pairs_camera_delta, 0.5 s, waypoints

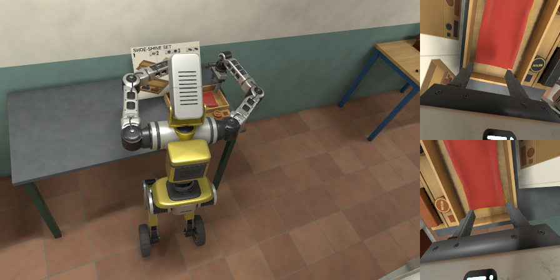R 23 -332 1846, -30 64 71, -39 -76 52, 70. L -177 -285 1764, -5 57 82, 39 76 -51, 70. Base. Camera 1337, 17 -61 -77

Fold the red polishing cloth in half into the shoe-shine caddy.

R: position x=+47 y=+26 z=-73 rotation rx=-0.3 ry=+0.4 rz=+0.4 | L: position x=+29 y=+31 z=-80 rotation rx=-1.1 ry=+0.2 rz=-0.3 grip=+1 | base forward=+0 left=+0 turn_left=+0.0
